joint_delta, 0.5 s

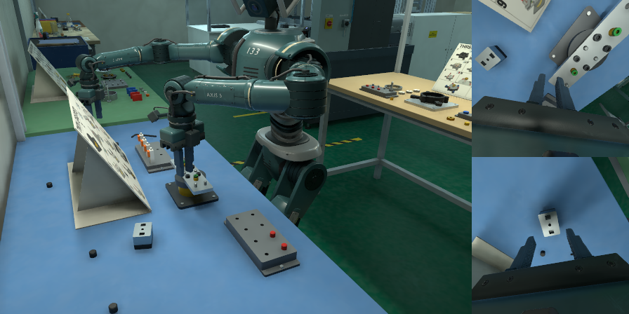R joints 86 45 -89 61 -91 87 -133, 575 -374 92, 0 0 -100, -52 -85 0, 58. L joints 100 59 -101 114 93 -86 -10, 415 257 125, 0 1 -100, -90 -44 -1, 21. Torso joints 415. Base. Camera 660 1094 556, -38 -82 -42, -91 42 1

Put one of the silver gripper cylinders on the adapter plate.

R490491498480496487493500 L479467511257511495682551 T499 B500500500
